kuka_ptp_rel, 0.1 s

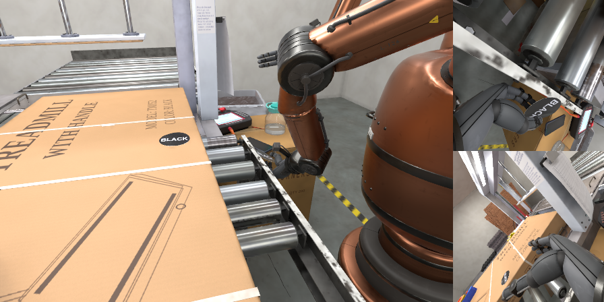R joints 24 55 1 110 -76 -62 105, 517 -101 1037, 9 100 2, 96 -8 -26, 81, tips 13 -10 103, 18 89 104, 3 90 105, -11 90 102. L joints 20 103 7 90 153 53 -62, 466 -12 719, 71 -71 -1, -21 -22 95, 21, tips 13 -23 104, 20 -56 105, 5 -57 105, -8 -34 55. Torso joints 227. Camera 171 733 1161, 47 -75 -46, -85 -53 -1

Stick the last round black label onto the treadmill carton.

L: GRIP(21.0)
L: SET_thumb({thumb_x 0.0, thumb_y -2.7, thumb_z -0.2})
L: SET_index({index_x 0.0, index_y 2.3, index_z 0.1})
L: SET_middle({middle_x 0.0, middle_y 2.5, middle_z 0.0})
